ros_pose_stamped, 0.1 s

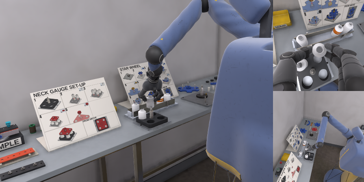R 724 54 125, 57 -22 -79, -31 -95 5, 33, tips 0 -27 176, 15 27 178, -15 29 178. Base. Camera -526 883 629, 82 -49 -29, -52 -85 -6
pose: {position: {x: 0.7243, y: 0.0539, z: 0.1248}, orientation: {x: 0.936, y: -0.139, z: 0.316, w: 0.072}}
gripper: {position: 0.0327}
thumb: {thumb_x: 0.0000, thumb_y: -0.0269, thumb_z: 0.1759}
index: {index_x: 0.0152, index_y: 0.0270, index_z: 0.1777}
middle: {middle_x: -0.0152, middle_y: 0.0295, middle_z: 0.1776}
base: {forward: 0.0000, left: 0.0000, turn_left: 0.000}

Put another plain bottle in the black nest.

pose: {position: {x: 0.7139, y: 0.0565, z: 0.1233}, orientation: {x: 0.921, y: -0.212, z: 0.313, w: 0.099}}
gripper: {position: 0.0179}
thumb: {thumb_x: 0.0000, thumb_y: -0.0135, thumb_z: 0.1717}
index: {index_x: 0.0152, index_y: 0.0169, index_z: 0.1752}
middle: {middle_x: -0.0152, middle_y: 0.0193, middle_z: 0.1748}
base: {forward: -0.0002, left: 0.0002, turn_left: 0.000}
